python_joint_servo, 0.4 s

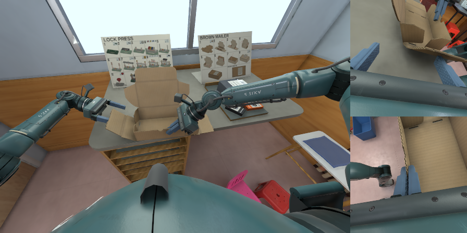R joints 100 42 -118 114 -61 27 -42, 401 -22 50, 0 71 -71, 100 0 0, 3. L joints 56 41 -52 56 -50 90 -82, 528 206 52, -15 -92 -36, -98 9 18, 110. Torso joints 346. Base. Head -7 46. Camera 109 -9 435, 69 -8 -72, -12 -99 0
right.servo_j([1.742, 0.732, -2.066, 1.987, -1.064, 0.475, -0.739])
right.gripper.move(0.003)
left.servo_j([0.974, 0.708, -0.905, 0.979, -0.875, 1.577, -1.435])
left.gripper.move(0.110)
torso.move(0.346)
base.move(0.000, 0.000, 0.000)
head.move(-0.122, 0.801)

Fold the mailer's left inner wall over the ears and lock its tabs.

right.servo_j([1.764, 0.707, -2.090, 1.980, -1.085, 0.489, -0.701])
right.gripper.move(0.000)
left.servo_j([0.968, 0.644, -0.919, 1.051, -0.792, 1.494, -1.185])
left.gripper.move(0.104)
